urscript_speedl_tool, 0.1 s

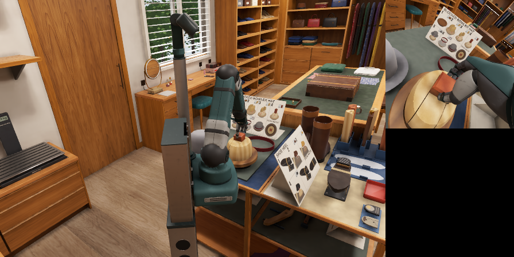R 254 721 1430, -14 98 12, 59 -1 81, 49, tips 15 15 124, 21 79 126, 4 79 125. Base. Camera 1698, -3 42 91, 100 6 0

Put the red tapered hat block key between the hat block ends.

speedl(in_tool([-0.007, -0.003, 0.057, 0.00, 0.00, 0.00]), a=5)
rq_move(165)
set_thumb([0.000, 0.000, 0.000])
set_index([0.000, 0.000, 0.000])
set_middle([0.000, 0.000, 0.000])
set_base([0.000, 0.000, 0.00])
